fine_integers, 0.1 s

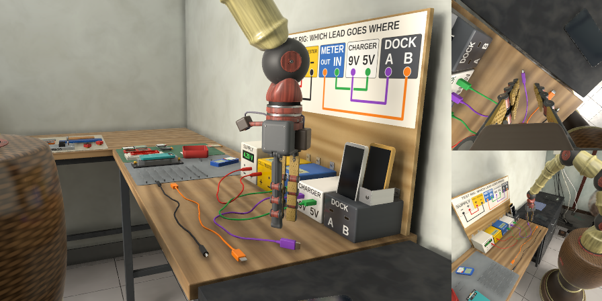R 382 -469 72, 0 -1 -100, -100 -8 0, 34. Base. Camera -233 -738 328, 83 53 -20, 54 -84 0
38232,-46911,7214,23087,-21258,65,3405,0,0,0

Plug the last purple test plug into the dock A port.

38251,-46881,5420,23677,-20584,109,3405,5,4,3
